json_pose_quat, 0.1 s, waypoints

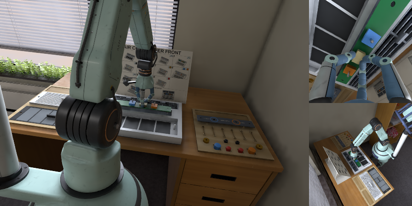R 378 -61 76, -6 0 -100, 100 1 -6, 14, tips 0 -22 146, 7 10 142, -6 10 142. Base. Camera -364 -177 562, 84 7 -54, 13 -99 7
{"arm": {"position": [0.378, -0.061, 0.076], "rotation": [0.019, -0.704, -0.710, 0.021], "gripper": 0.014, "thumb": [0.000, -0.022, 0.146], "index": [0.007, 0.010, 0.142], "middle": [-0.006, 0.010, 0.142]}, "base": [0.000, 0.000, 0.000]}

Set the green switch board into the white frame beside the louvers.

{"arm": {"position": [0.377, -0.062, 0.072], "rotation": [0.008, -0.704, -0.710, 0.017], "gripper": 0.000, "thumb": [0.000, 0.001, 0.135], "index": [-0.005, -0.003, 0.132], "middle": [0.004, -0.005, 0.132]}, "base": [0.000, 0.000, 0.001]}
